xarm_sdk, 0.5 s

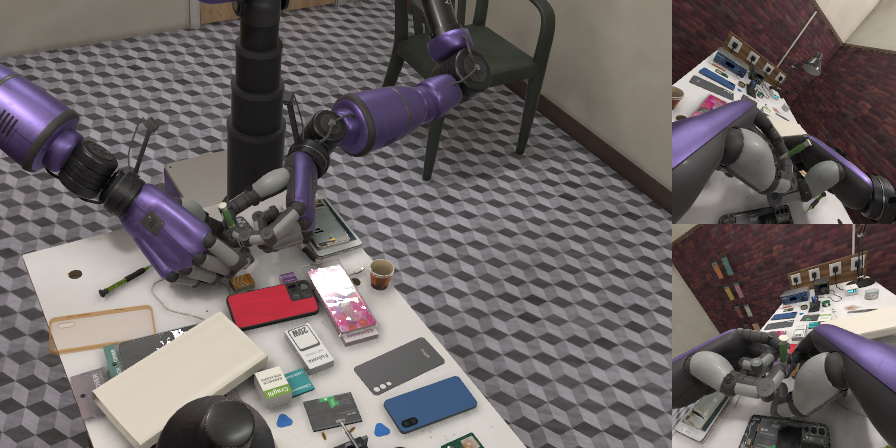R 703 -352 40, 0 78 -63, 100 0 0, 1, tips 30 62 196, 31 102 198, 11 76 129, -17 70 116, -37 68 104. L 704 -384 99, 3 -96 -27, -100 -3 0, 0, tips 29 -64 195, 31 -97 198, 12 -79 110, -18 -76 98, -39 -73 89. Camera 1810 -852 1126, -65 42 -64, 48 87 8
right.set_servo_cartesian([702.7, -352.2, 39.7, -180.0, -51.1, 90.0])
right.set_gripper_position(3)
right.move_thumb(29.6, 62.4, 195.9)
right.move_index(31.2, 102.2, 198.2)
right.move_middle(11.0, 76.2, 129.4)
right.move_ring(-17.2, 70.1, 115.8)
right.move_little(-37.2, 68.3, 104.3)
left.set_servo_cartesian([704.0, -383.7, 98.6, 179.6, -74.2, -87.9])
left.set_gripper_position(0)
left.move_thumb(29.3, -63.7, 194.9)
left.move_index(31.4, -96.5, 198.0)
left.move_middle(11.6, -78.7, 109.5)
left.move_ring(-17.9, -75.9, 97.8)
left.move_little(-39.1, -72.9, 88.9)

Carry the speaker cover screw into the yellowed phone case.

right.set_servo_cartesian([702.7, -352.2, 39.8, -180.0, -51.1, 90.0])
right.set_gripper_position(0)
right.move_thumb(29.7, 62.5, 195.9)
right.move_index(31.1, 101.7, 198.0)
right.move_middle(9.6, 76.1, 130.2)
right.move_ring(-17.2, 70.3, 115.8)
right.move_little(-36.7, 68.3, 104.4)
left.set_servo_cartesian([704.4, -385.6, 102.0, 179.8, -74.3, -88.0])
left.set_gripper_position(2)
left.move_thumb(30.8, -73.7, 191.7)
left.move_index(33.4, -86.4, 192.9)
left.move_middle(11.6, -78.0, 110.1)
left.move_ring(-17.5, -76.4, 97.6)
left.move_little(-38.7, -73.0, 89.4)
